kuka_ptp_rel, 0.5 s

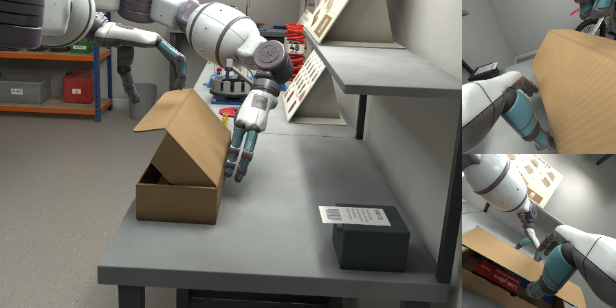R joints 117 35 -96 135 25 -98 99, 636 0 962, 36 -1 -93, 93 -2 36, 84, tips 21 5 153, 30 110 155, 6 110 154. L joints 115 22 -104 60 135 -65 -60, 809 8 801, -29 0 -96, -3 100 2, 118, tips 24 8 152, 30 -130 154, 6 -130 154. Torso joints 390. Base. Camera 848 -1324 1221, -3 96 -29, 100 5 4

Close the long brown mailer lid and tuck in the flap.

R: PTP_REL {A1 1.09, A2 0.56, A3 3.75, A4 -3.49, A5 7.82, A6 2.94, A7 -3.63}
R: GRIP(76.2)
R: SET_thumb({thumb_x 0.5, thumb_y 4.7, thumb_z 0.3})
R: SET_index({index_x 0.0, index_y -5.2, index_z 0.1})
R: SET_middle({middle_x 0.1, middle_y -2.0, middle_z 0.1})
L: PTP_REL {A1 0.03, A2 0.04, A3 -0.01, A4 0.10, A5 -0.02, A6 0.04, A7 0.04}
L: GRIP(116.6)
L: SET_thumb({thumb_x -1.3, thumb_y -0.7, thumb_z 0.6})
